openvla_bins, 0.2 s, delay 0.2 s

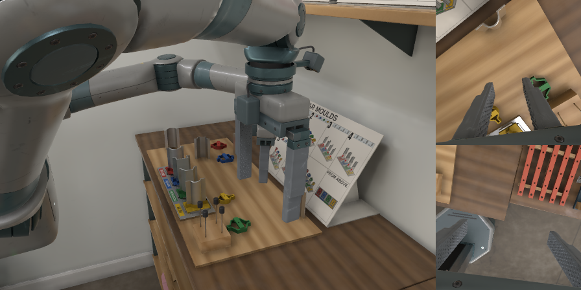R 76 72 565, 2 91 41, 42 36 -83, 128. L 130 84 1017, 0 92 40, -12 40 -91, 45. Base. Camera 638, -2 -91 -41

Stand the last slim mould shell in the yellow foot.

128 128 128 128 128 128 255 150 134 128 129 98 114 89 128 128 128
